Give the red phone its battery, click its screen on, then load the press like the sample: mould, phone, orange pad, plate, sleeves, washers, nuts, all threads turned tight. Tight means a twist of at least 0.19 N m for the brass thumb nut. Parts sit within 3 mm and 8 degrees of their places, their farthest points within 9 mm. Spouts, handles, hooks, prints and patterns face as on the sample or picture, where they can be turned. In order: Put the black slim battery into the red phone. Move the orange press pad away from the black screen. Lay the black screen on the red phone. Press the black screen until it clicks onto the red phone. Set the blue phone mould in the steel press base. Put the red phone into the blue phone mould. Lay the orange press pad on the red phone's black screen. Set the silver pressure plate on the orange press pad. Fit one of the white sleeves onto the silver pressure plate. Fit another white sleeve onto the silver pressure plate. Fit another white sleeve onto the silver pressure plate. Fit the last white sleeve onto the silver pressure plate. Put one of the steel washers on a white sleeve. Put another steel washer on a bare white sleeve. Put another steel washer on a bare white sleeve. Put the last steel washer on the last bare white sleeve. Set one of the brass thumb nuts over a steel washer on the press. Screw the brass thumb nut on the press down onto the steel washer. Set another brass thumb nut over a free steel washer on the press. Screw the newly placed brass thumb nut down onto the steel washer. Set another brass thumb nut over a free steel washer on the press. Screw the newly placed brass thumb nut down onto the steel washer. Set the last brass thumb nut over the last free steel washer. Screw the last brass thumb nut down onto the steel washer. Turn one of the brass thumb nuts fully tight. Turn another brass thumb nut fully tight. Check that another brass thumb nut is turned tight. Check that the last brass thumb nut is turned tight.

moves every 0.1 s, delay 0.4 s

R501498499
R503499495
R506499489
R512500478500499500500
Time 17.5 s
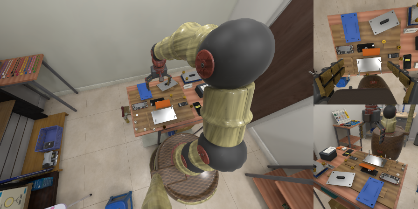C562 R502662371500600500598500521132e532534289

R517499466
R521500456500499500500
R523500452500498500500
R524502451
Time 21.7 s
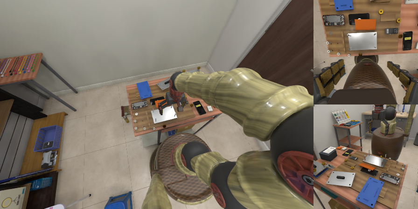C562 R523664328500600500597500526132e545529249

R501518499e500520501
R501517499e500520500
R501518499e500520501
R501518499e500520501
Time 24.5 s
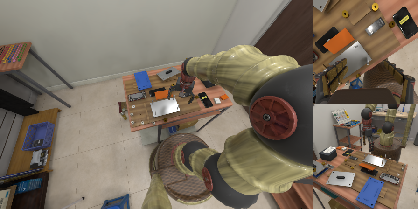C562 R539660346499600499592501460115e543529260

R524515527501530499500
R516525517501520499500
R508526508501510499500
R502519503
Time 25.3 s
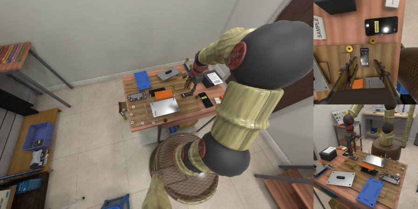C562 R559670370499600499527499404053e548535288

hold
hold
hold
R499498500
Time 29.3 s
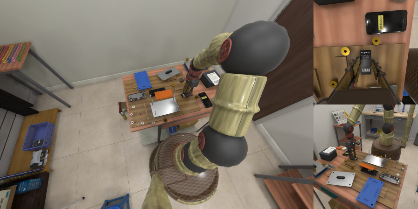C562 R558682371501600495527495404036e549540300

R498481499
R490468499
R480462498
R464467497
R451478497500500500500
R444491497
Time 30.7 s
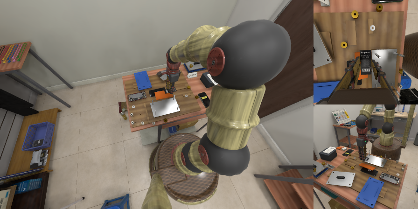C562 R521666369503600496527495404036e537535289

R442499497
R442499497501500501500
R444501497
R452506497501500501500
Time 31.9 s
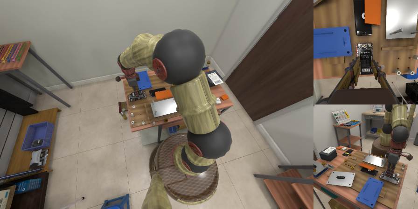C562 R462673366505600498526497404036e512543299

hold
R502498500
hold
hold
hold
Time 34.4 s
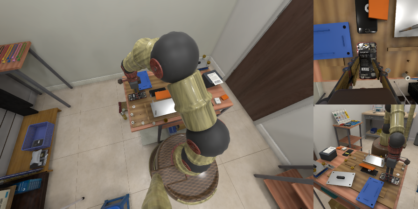C562 R461680368500600500527500404044e511546302

R541478500503501501500
R552489501503501501500
R558498501503501501500
R559499502504501501500
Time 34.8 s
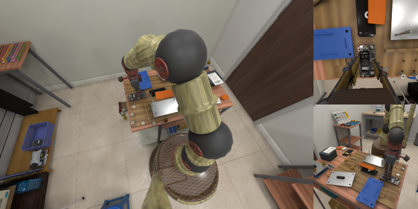C562 R465673368500600501526501404044e514543299

R559499501504501500500
R557498501504501500500
R551501501503501500500
R543504501503501499500
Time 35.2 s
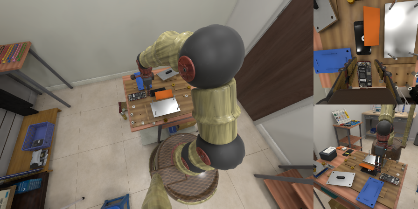C562 R485670369498600505525506403063e525537292

R528509501502501499500
R513512500
R504509500
hold
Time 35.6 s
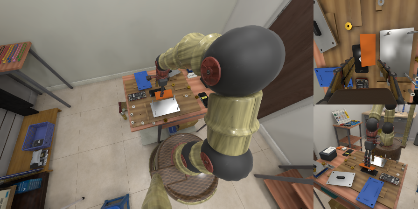C562 R507670370496599511523511403076e534535286

hold
R501498499
hold
hold
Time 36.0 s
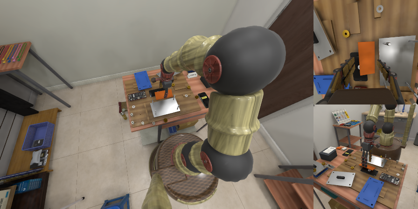C562 R512674370497599512523512403076e536536286

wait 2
R501502499500500500493
R500506498501500500500
R500510498
R500511498501500501500
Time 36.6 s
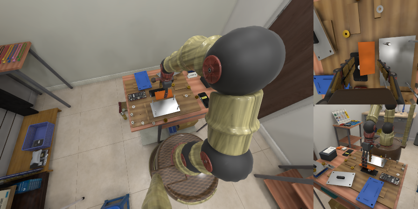C562 R512674370497599512523512403076e535536287

R500511499501500501500
R501509500
R501507500
R501505501
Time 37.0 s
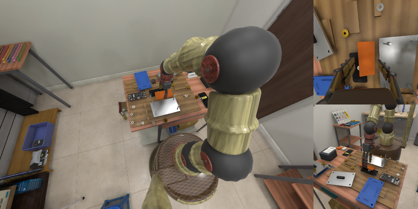C562 R512677370498599513523513403073e535536288

R501503500
hold
R501499499
R501498499500500500491
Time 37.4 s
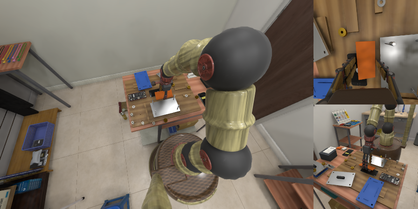C562 R512681370497599513523514404069e534538290

hold
hold
hold
hold
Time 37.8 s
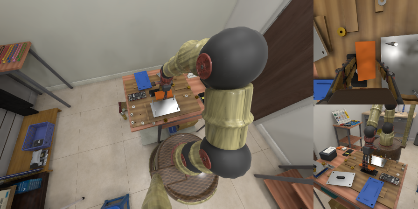C562 R512683370497599513523514404069e534538291

hold
hold
R501502499500500500497
hold
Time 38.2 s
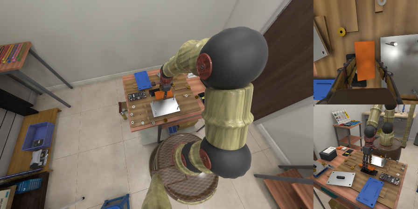C562 R512682370497599513523514404063e534538291

hold
hold
hold
R501499498
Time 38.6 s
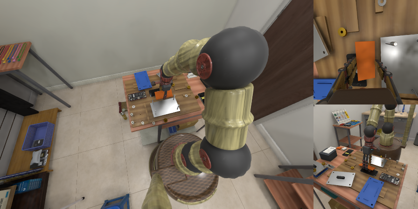C562 R512682371497599513523513404060e534538291

R501496498501500500513
hold
R501497499
hold
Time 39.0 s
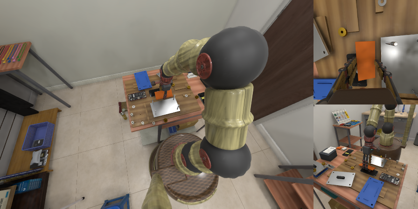C562 R512682371497599513523513404059e534538291

hold
hold
hold
hold
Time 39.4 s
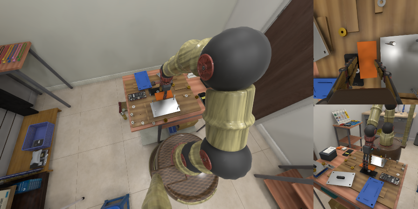C562 R512681370497599514523514404058e534538290

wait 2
R501495499
R499492499
R492493498
R485496497501499501500
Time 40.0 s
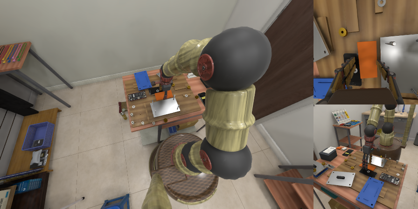C562 R512681370497599514523514404072e534538290

R480498497
R479499496501498501500
R484501497
R491503498
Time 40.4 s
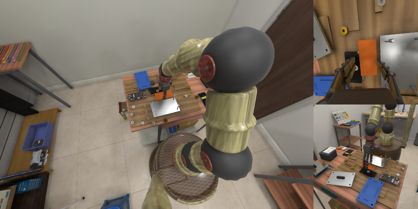C562 R509679370497599514523514404072e534537289

R498504499
R500503499
R501501499
hold
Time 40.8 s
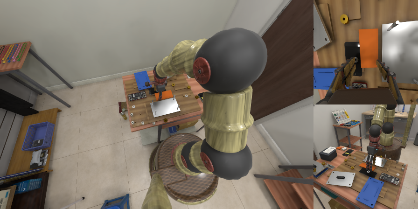C562 R502679369496599515525516404072e532537289

hold
R501499500
R501500500
hold
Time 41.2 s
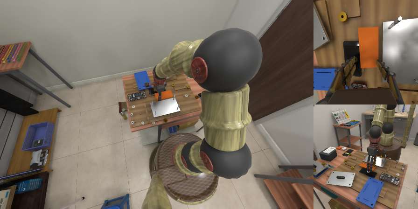C562 R501681369496599515525515404072e531538290

hold
R500500501501502500500
R500500502501505500500
R499500504500508500500
R499500505500509500500
R499500504500508500500
R500499502501506500500
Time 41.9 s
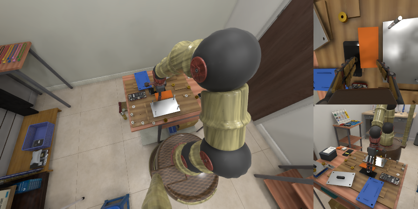C562 R501681369496599515523516404072e531538290

R501496501501504500500
R501494500
R501494497
R501496494
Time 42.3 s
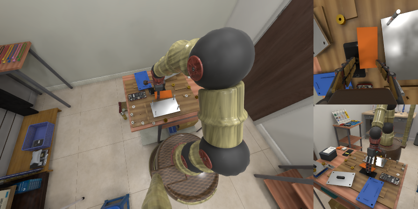C562 R500682371498599515512515402072e530539292

hold
hold
hold
hold
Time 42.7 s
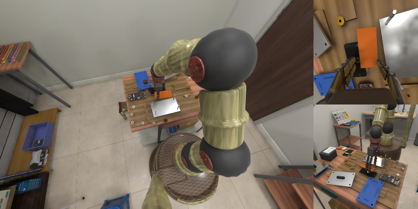C562 R500680371499599516509516402072e530538291

hold
hold
hold
hold
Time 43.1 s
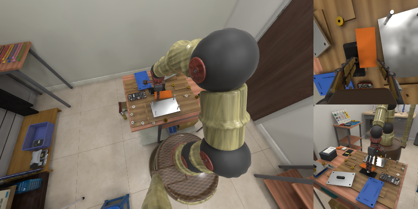C562 R500680370499599516509516402072e530538290

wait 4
R504496499
R508494498500499500500
R517495498500497500500
R524498498501496500500
R522502498501497500500
R514505499500498500500
R506507500
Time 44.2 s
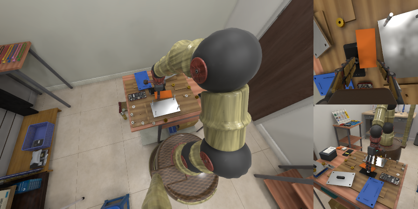C562 R502679370499599516510516402072e531538289

R502507501
R501505500
R501501499
hold
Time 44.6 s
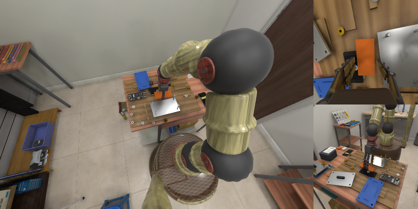C562 R509680370498599516514516402072e533537289

R501498499500500500488
hold
hold
hold
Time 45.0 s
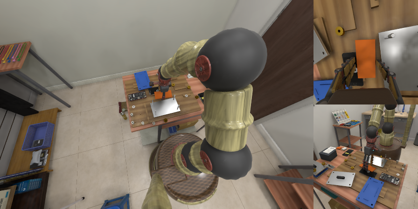C562 R510683370498599516514516402072e533538290

hold
hold
hold
R501499499500500500495
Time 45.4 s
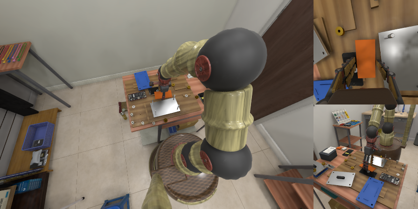C562 R510683370498599516515516402068e533538290

hold
hold
hold
hold
hold
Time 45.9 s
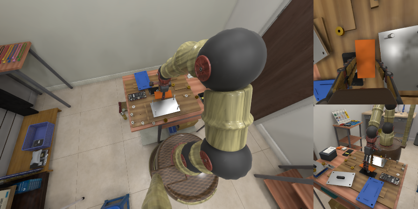C562 R510683370498599516515516402063e533538290

R501499498
R502499497499500500500
R502499496
R502498497499500500500
R501492498499500500500
R502483497
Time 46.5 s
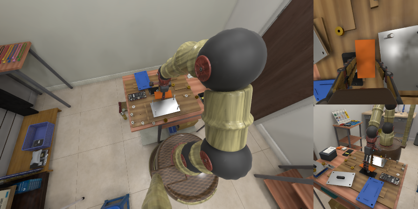C562 R510683370498599516515516402063e533538290

R504467497
R508455497
R519452493498499500500
R532458488496497499500
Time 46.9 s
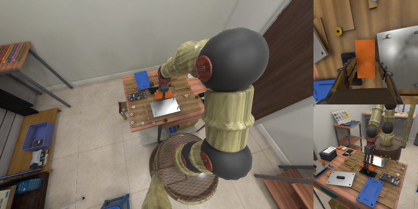C562 R510681369498599514515514402063e533538289

R544473482495496499500
R551486479495496498500
R554495478495496497500
R554498479496496497500
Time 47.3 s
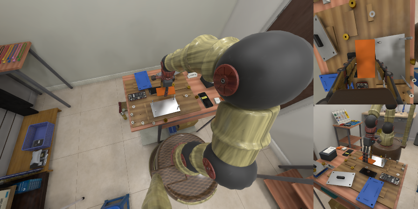C562 R515665367498599513516513402063e538533279

R550505479496496497500
R545510481496497497500
R533513486496498497500
R521513491498498498500
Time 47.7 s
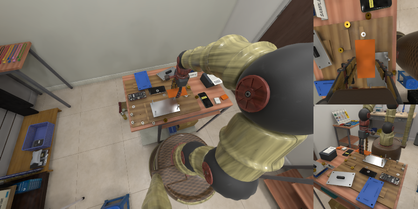C562 R535659359499600506522506403063e542530269

R512513494
R509513495500499499500
R507513496
R506514498
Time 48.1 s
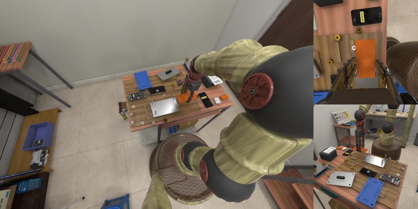C562 R551664352501600501526501403063e544531268

R504514498499500500500
R503515498
R502515499
R501515499
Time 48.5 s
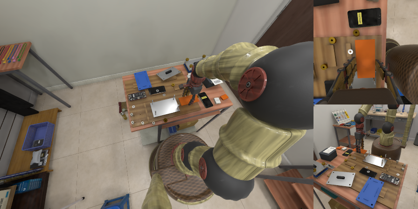C562 R554670351502600501527500404063e545532271

R500514499
R500514499
R500513499
R501511499501500500510
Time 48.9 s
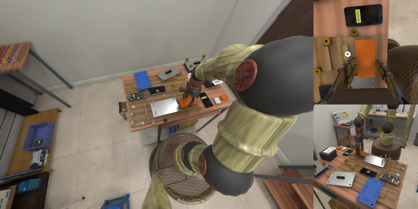C562 R555677351502600500527499404063e545533276

R501506498501500500509
hold
R500499499
hold
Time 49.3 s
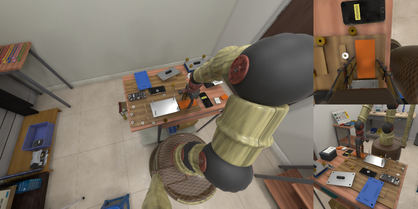C562 R555683351502600500527499404063e546535281

hold
hold
hold
R500491499
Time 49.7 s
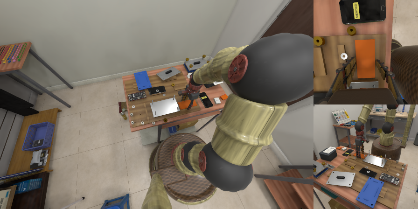C562 R555684350502600501527500404071e546535282

R500482499
R497467501
R492456503499500500508
R480454511
R468462518500501500500
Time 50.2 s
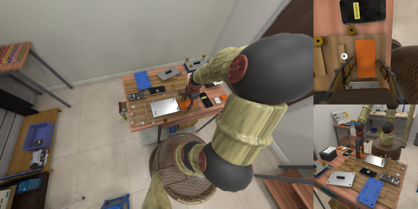C562 R555683350502600500527500404072e546535281

R458477524500502501500
R452489527
R450497528499501501500
R449498527500501502500
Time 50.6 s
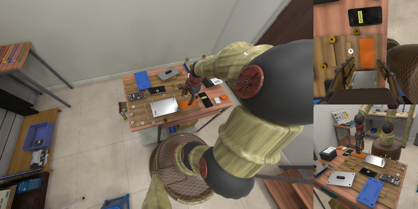C562 R551668353503600501527500404072e544532272

R449499527500502502500
R449499527501502502500
R450504527
R453510526501501502500
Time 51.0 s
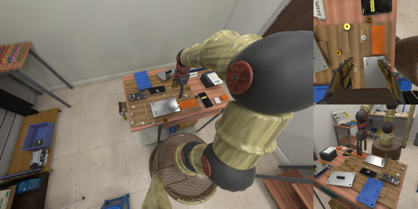C562 R533662363503600500525499403080e541532278

R463523520500501502500
R475532514500501502500
R488531506
R496522502
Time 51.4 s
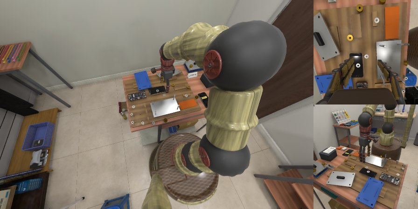C562 R512662374502600500523500403080e534535290

R500510499
R501503499
hold
hold
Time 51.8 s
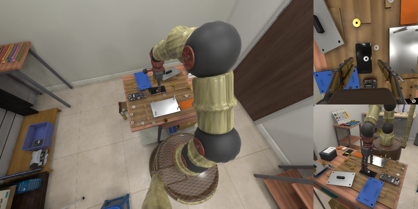C562 R501672380501600499522499402080e528541301

hold
hold
hold
hold
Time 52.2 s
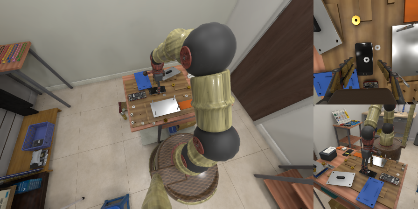C562 R500676380500600500522500402080e528542303

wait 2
R501503499
R501507500
R501512500
R501514500
R501512497
R501507496
R502502493
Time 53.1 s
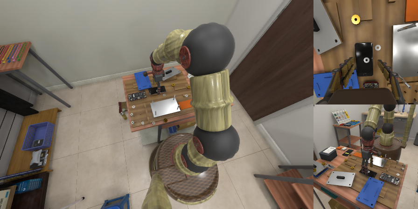C562 R500678381500600500522500402080e527543304

R503499491
R503498491
R502498493
R501497499
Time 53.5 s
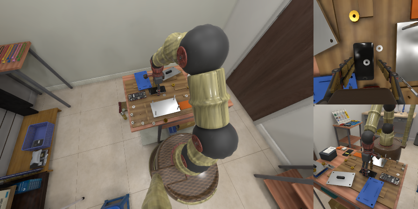C562 R500683380500600500522500402080e527544306

R500496504
R500496504
hold
hold
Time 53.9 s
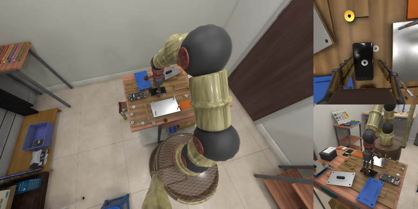C562 R501684377500600500522500402080e527543304

hold
hold
R501499500500501500480
hold
